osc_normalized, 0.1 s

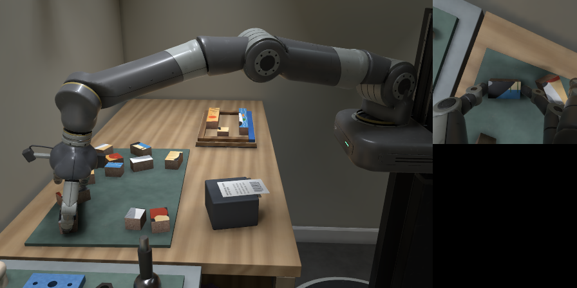R 839 284 48, 23 3 -97, 33 -94 5, 68, tips 0 -47 176, 30 125 157, 0 44 178, -30 121 160. Base. Camera 457 1046 527, 5 -93 -37, -100 -5 0

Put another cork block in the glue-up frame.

[0.000, 0.000, 0.000, 0.000, 0.000, 0.000, 0.19, 0.000, -0.021, 0.007, 0.000, 0.000, 0.000, 0.000, 0.014, 0.000, 0.000, 0.000, 0.000, 0.000, 0.000, 0.000]
